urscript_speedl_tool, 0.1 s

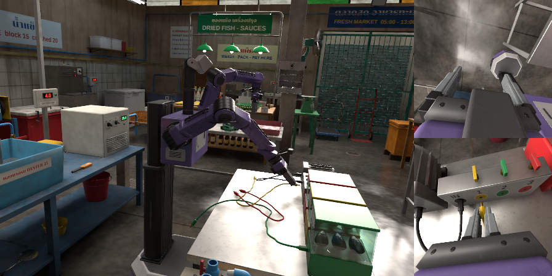R 440 504 1329, 64 74 -19, -28 0 -96, 13. L 328 245 1936, 0 100 0, -25 0 -97, 94. Base. Camera 1357, 1 22 97, 100 -5 0

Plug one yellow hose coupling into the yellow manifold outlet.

speedl(in_tool([0.027, 0.001, 0.025, 0.00, 0.00, 0.00]), a=5) # right
rq_move(255) # right
speedl(in_tool([0.000, 0.000, 0.000, 0.00, 0.00, 0.00]), a=5) # left
rq_move(0) # left
set_base([0.000, 0.000, 0.00])
